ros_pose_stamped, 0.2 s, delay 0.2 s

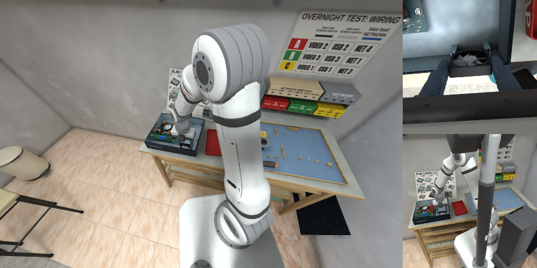R 437 174 941, 0 -1 -100, -33 -94 1, 59. Base. Camera 0 141 1536, 64 -8 -76, -12 -99 0
pose: {position: {x: 0.4367, y: 0.1744, z: 0.9406}, orientation: {x: 0.986, y: -0.168, z: 0.000, w: 0.003}}
gripper: {position: 0.0589}
base: {forward: 0.0000, left: 0.0000, turn_left: 0.000}

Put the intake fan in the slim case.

pose: {position: {x: 0.4366, y: 0.1743, z: 0.9245}, orientation: {x: 0.986, y: -0.168, z: 0.000, w: 0.002}}
gripper: {position: 0.0490}
